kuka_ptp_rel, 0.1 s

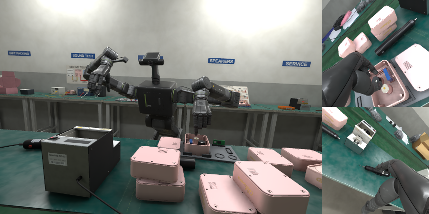R joints 136 36 -85 97 87 -86 53, 571 -112 235, 0 0 -100, 98 18 0, 96, tips 15 -12 123, 21 106 124, 4 106 125, -13 107 122, -28 104 102. L joints 112 72 -77 107 70 -79 45, 572 373 93, 0 0 -100, -99 -17 0, 10, tips 15 -29 125, 15 -65 126, 6 -44 74, -10 -40 66, -21 -39 59. Torso joints 100. Base. Camera 1221 432 303, -93 -32 -17, -33 94 5

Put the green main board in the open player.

L: PTP_REL {A1 -0.01, A2 0.07, A3 0.05, A4 0.05, A5 0.04, A6 -0.05, A7 -0.03}
L: GRIP(8.5)
L: SET_index({index_x 0.1, index_y 1.3, index_z 0.6})
